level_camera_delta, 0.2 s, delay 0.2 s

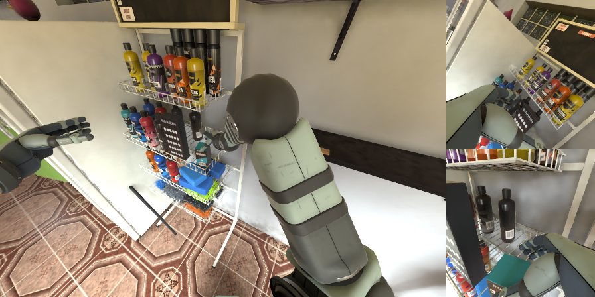R -83 409 518, -69 70 18, 25 1 97, 76, tips 13 -5 104, 18 83 105, 3 84 105, -10 84 102. L -286 166 261, 73 6 68, 68 -8 -73, 81, tips 13 10 103, 18 -89 104, 3 -89 105, -11 -90 102. Camera 524, 0 64 77, 100 0 0

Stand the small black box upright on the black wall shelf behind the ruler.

R491536503500500500487t500509500i500492500m500493500r500492500 L500500500500500500500
